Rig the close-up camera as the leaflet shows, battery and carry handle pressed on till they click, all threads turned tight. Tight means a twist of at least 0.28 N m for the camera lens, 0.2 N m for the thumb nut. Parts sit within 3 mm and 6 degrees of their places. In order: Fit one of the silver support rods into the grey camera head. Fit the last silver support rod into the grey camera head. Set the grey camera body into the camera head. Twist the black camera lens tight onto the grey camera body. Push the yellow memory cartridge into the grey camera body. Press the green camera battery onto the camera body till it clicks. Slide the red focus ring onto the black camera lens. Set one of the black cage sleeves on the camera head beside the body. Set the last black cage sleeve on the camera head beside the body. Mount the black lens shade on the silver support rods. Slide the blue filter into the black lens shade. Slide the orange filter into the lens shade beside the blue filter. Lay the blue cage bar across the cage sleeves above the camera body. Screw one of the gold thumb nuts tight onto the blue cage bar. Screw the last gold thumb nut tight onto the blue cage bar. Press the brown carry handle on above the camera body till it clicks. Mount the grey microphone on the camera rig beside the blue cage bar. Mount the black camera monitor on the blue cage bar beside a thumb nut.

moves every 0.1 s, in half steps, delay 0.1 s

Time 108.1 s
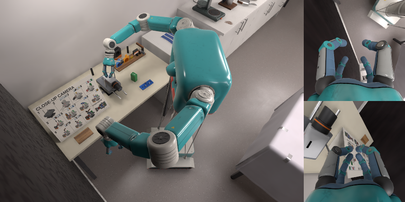C556 R431750475492583445436454439014t500486623i513500623m500514623r486500623e492691547 L454732341500600500529500596053t500533623i533500623m500467623r467500623e509646305

R533518604518476498500e529488539
R535520605520476500500e530488538
R532520605518478501500e526486533
R532522605518478501500
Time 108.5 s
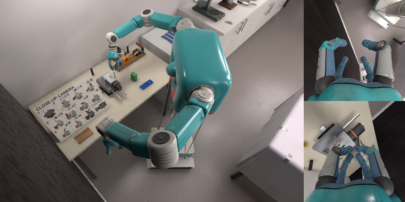C556 R438755498502590457447464423014t500486623i513500623m500514623r486500623e499689556 L454732341500600500529500596053t500533623i533500623m500467623r467500623e509646305

R533522604520476502500
R533520604520476502500
R533520604518478504500
R535522605517478505500
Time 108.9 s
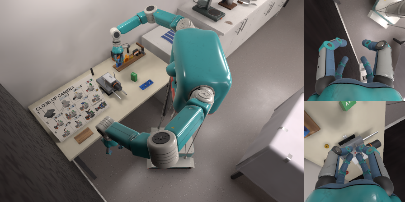C556 R446761524507596472464476410014t500486623i513500623m500514623r486500623e507686565 L454732341500600500529500596053t500533623i533500623m500467623r467500623e509646305

R533524604517478505500
R533524604517480505500e534488525
R533524604516480507500e529488522
R533526604516482507500
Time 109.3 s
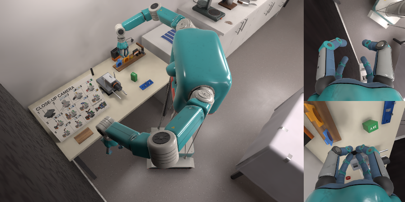C556 R452766544507598483478485404014t500486623i513500623m500514623r486500623e513684569 L455732341500600500529500596053t500533623i533500623m500467623r467500623e509646305

R533530604514482505500
R532532603511484505500
R532534603511486508500
R532540597510486507500
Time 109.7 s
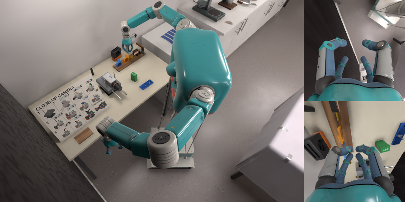C556 R460774569504600495492495400014t500486623i513500623m500514623r486500623e522685574 L455732341500600500529500596053t500533623i533500623m500467623r467500623e509646305

R529548589509488505500
R520552560507492504500
R511550532
R503530511501498501500
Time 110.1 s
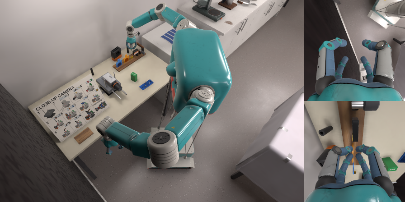C556 R464783585501600500500500400014t500486623i513500623m500514623r486500623e524689574 L455732341500600500529500596053t500533623i533500623m500467623r467500623e509646305

R501510501
hold
hold
Rt500491500i511500500m500508500r492500500
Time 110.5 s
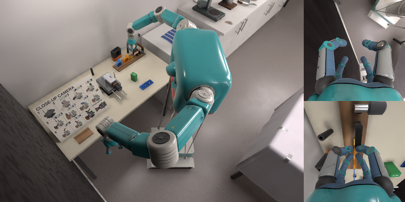C556 R465787586500600501501501400014t500486623i513500623m500514623r486500623e523692573 L455732341500600500529500596053t500533623i533500623m500467623r467500623e509646305

Rt500475500i513500500
Rt500464502i525500505
Rt500463501i526500504
Rt500475500i527500502
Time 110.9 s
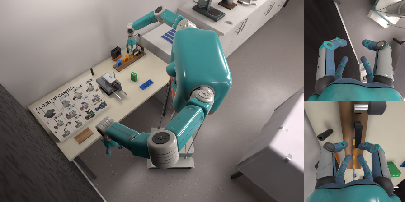C556 R465787586500600501501501400044t500463625i527500625m500520623r480500623e523692573 L454732341500600500529500596053t500533623i533500623m500467623r467500623e509646305

Rt500482498i527500498
Rt500486498i525500496
Ri519500496
hold
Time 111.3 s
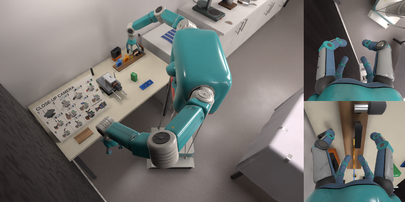C556 R465787586500600501501501400077t500431624i563500625m500522623r478500623e523692573 L455732341500600500529500596053t500533623i533500623m500467623r467500623e509646305

hold
hold
R501518499
R500542500i501500500
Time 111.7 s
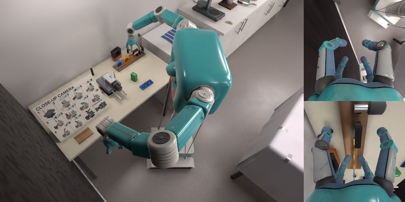C556 R465787586500600501501501400080t500428623i570500623m500522623r478500623e523693572 L455732341500600500529500596053t500533623i533500623m500467623r467500623e509646305

R500554500e478538476
R500550500
R500548500
R503550500
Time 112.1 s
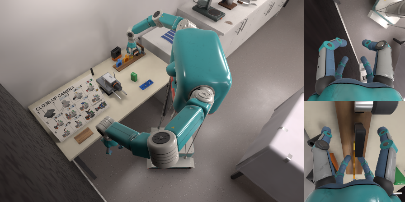C556 R464797586500600501501501400080t500428623i571500623m500522623r478500623e519700568 L454732341500600500529500596053t500533623i533500623m500467623r467500623e509646305

R501546501
R501540501
R500522500
hold
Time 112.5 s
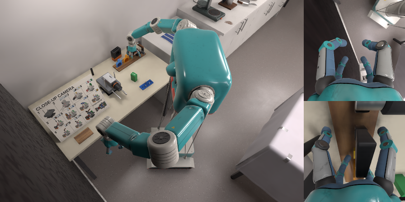C556 R465808586501600500501500400080t500428623i571500623m500522623r478500623e515710560 L454732341500600500529500596053t500533623i533500623m500467623r467500623e509646305

hold
R503498500
hold
hold
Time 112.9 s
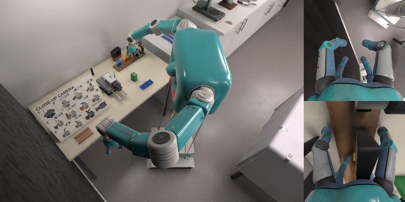C556 R465809586500600501501501400080t500428623i571500623m500522623r478500623e515710560 L455732341500600500529500596053t500533623i533500623m500467623r467500623e509646305

hold
hold
hold
Rm500487499r513500499
